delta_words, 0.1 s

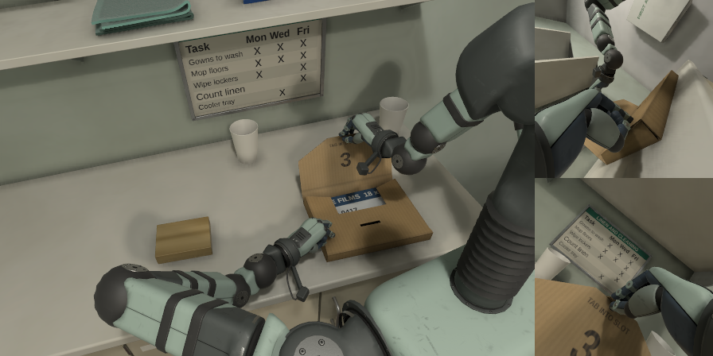R 158 576 783, -44 67 60, -20 -72 67, 0, tips 13 28 106, 20 39 105, 3 41 105, -11 40 103. L 101 702 559, 58 65 49, -51 76 -41, 0, tips 17 -37 67, 14 -42 105, 5 -36 62, -8 -33 55. Base. Camera 737, -4 67 74, 100 7 0

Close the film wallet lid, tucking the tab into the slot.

R left 3 down 13 away 22 tipnear 3 cw 1 tipright 3t500501500i501502501m500500500r500501500 L down 3 tipaway 0t501500500i500501498r500500500 B500500500
